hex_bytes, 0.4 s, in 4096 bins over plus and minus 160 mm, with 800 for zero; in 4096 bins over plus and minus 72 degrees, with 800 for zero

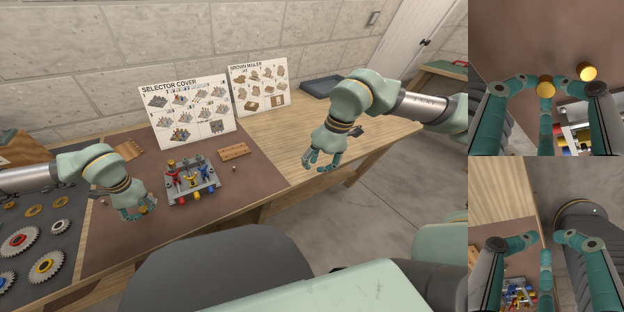R 262 387 331, 0 100 0, -27 0 -96, 24, tips 0 -20 147, 17 10 147, -17 10 147. L -307 508 235, 0 100 0, -60 0 80, 23, tips 0 20 146, 17 -10 146, -17 -10 146. Base. Head -12 46. Camera 1379, 0 72 69, 100 0 0

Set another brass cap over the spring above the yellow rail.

8017FF801800800800D468008008008008008008008008004088D4680806809439F238007B57C97AC83B7B885782E7B2800800800800800
